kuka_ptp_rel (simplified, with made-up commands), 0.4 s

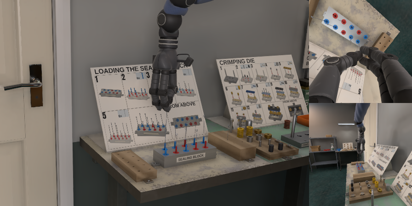R joints 120 20 -116 94 -68 30 75, 800 -14 188, -4 10 -99, 2 99 10, 0, tips 0 -6 176, 15 7 178, -15 7 177. Torso joints 568. Base. Camera 167 1181 559, 47 -84 -26, -87 -50 3

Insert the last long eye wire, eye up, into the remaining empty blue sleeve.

PTP_REL {A1 -0.23, A2 0.08, A3 -0.01, A4 0.14, A5 0.12, A6 -0.29, A7 0.08}
